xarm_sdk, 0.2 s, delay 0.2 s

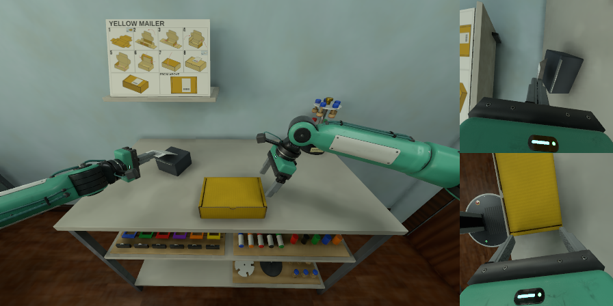R 521 -126 911, 0 34 -94, 100 1 0, 96. L 638 313 938, 88 -42 -22, -20 9 -97, 0. Base. Head 0 35. Camera 142 1 1298, 82 0 -58, 0 -100 0
right.set_servo_cartesian([520.8, -126.2, 910.7, 179.8, -19.9, 90.5])
right.set_gripper_position(742)
left.set_servo_cartesian([638.3, 312.9, 938.0, -102.9, -0.3, -115.3])
left.set_gripper_position(0)
base.move(0.0, 0.0, 0.0)
head.move(-0.1, 34.9)

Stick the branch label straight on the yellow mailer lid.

right.set_servo_cartesian([520.8, -126.1, 910.6, 179.8, -20.0, 90.5])
left.set_servo_cartesian([637.9, 313.0, 942.0, -102.9, -0.4, -115.4])
base.move(0.1, 0.0, 0.0)
head.move(-0.2, 35.0)
